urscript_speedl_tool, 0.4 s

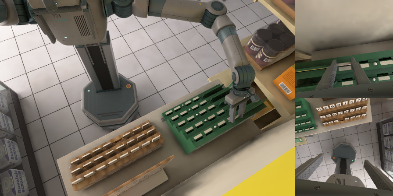R -253 507 477, 0 100 0, -99 0 -14, 128. L 452 878 314, 21 90 -39, -88 0 -48, 43. Base. Camera 1150, 1 90 43, 100 -1 0

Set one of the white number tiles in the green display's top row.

speedl(in_tool([0.000, 0.000, 0.000, 0.00, 0.00, 0.00]), a=5) # right
rq_move(0) # right
speedl(in_tool([-0.002, 0.000, 0.005, 0.00, 0.00, 0.00]), a=5) # left
rq_move(189) # left
set_base([0.000, 0.000, 0.000])
